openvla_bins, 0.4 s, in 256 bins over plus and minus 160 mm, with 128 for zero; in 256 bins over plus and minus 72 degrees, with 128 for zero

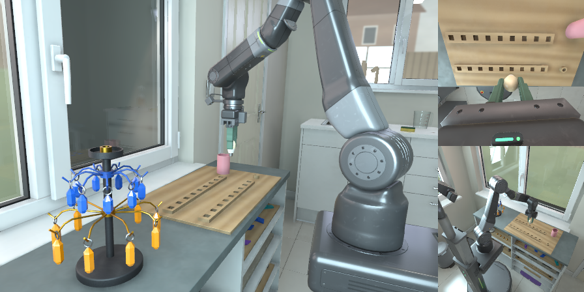R 43 -5 1030, -3 98 20, 33 -18 93, 29. Base. Camera 381, 3 -98 -19

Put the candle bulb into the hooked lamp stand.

92 117 62 129 101 123 61 128 128 128
